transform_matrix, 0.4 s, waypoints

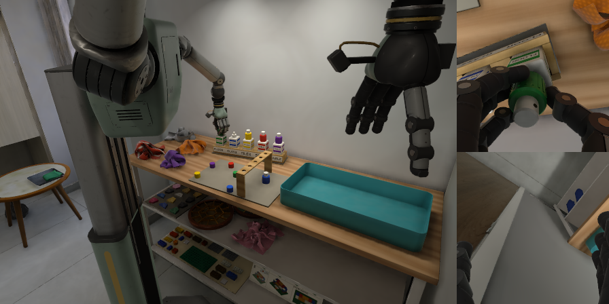R 516 -383 511, 0 0 -100, 0 100 0, 126, tips 0 -75 145, 23 74 147, 0 74 147, -23 74 147. L 217 760 131, 0 0 -100, -63 78 -1, 29, tips 0 19 144, 23 -12 144, 0 -27 147, -23 -11 143. Base. Camera 289 -753 670, -2 91 -41, 100 0 -5
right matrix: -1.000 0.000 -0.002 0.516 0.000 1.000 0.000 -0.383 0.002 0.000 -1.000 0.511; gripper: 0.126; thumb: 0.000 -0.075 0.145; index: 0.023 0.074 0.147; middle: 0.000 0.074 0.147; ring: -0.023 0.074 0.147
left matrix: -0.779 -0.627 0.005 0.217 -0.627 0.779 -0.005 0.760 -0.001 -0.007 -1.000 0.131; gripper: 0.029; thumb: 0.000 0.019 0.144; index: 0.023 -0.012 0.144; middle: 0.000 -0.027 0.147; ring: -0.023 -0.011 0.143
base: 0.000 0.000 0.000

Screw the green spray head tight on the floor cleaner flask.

right matrix: -1.000 0.000 -0.001 0.516 0.000 1.000 0.001 -0.383 0.001 0.001 -1.000 0.511
left matrix: -0.989 0.150 0.007 0.218 0.150 0.989 0.000 0.761 -0.007 0.001 -1.000 0.132; gripper: 0.014; thumb: 0.000 -0.001 0.135; index: 0.023 -0.007 0.142; middle: 0.000 -0.002 0.139; ring: -0.023 -0.008 0.142
